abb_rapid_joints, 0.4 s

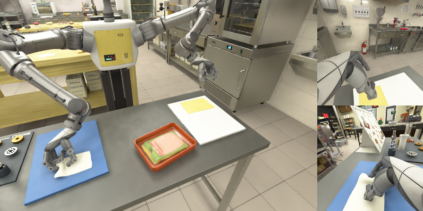R joints 89 55 -111 94 -133 76 -1, 702 -352 18, 64 1 -77, 0 -100 -1, 12, tips 16 31 122, 18 70 124, 7 47 81, -11 43 71. L joints 104 86 -111 128 -129 84 -13, 551 413 157, 59 -4 -81, -6 -100 0, 24, tips 15 -23 122, 17 -79 123, 7 -47 81, -11 -43 71. Torso joints 690. Base. Camera 1183 -170 550, -76 33 -57, 40 91 -1
T_ROB_R: MoveAbsJ [89.5,55.3,-111.3,94.3,-133.2,75.5,-1.1], vmax, fine, tool0;
T_ROB_R: g_MoveTo 11.8;
T_ROB_R: Set_thumb [16.4,30.7,121.8];
T_ROB_R: Set_index [18.3,70.0,123.8];
T_ROB_R: Set_middle [7.2,47.4,80.5];
T_ROB_R: Set_ring [-10.8,43.3,71.4];
T_ROB_L: MoveAbsJ [104.2,86.3,-110.7,127.8,-129.2,84.5,-13.0], vmax, fine, tool0;
T_ROB_L: g_MoveTo 23.7;
T_ROB_L: Set_thumb [15.1,-22.9,122.2];
T_ROB_L: Set_index [16.8,-79.0,123.2];
T_ROB_L: Set_middle [6.7,-46.6,80.6];
T_ROB_L: Set_ring [-11.1,-43.4,71.1];
Set_torso [689.9];
Set_base [0.0,0.0,0.0];

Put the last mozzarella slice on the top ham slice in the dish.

T_ROB_R: MoveAbsJ [89.5,54.5,-111.1,94.2,-133.0,76.2,-0.9], vmax, fine, tool0;
T_ROB_R: g_MoveTo 2.0;
T_ROB_R: Set_thumb [17.9,37.3,122.5];
T_ROB_R: Set_index [19.1,61.9,124.0];
T_ROB_R: Set_middle [7.1,47.4,80.6];
T_ROB_R: Set_ring [-10.8,43.3,71.2];
T_ROB_L: MoveAbsJ [104.2,86.2,-110.7,127.7,-129.2,84.5,-13.0], vmax, fine, tool0;
T_ROB_L: Set_thumb [15.0,-22.2,121.7];
T_ROB_L: Set_index [16.3,-79.5,123.1];
T_ROB_L: Set_middle [6.7,-46.6,80.7];
T_ROB_L: Set_ring [-11.1,-43.0,70.7];
Set_base [-0.1,-0.1,0.0];
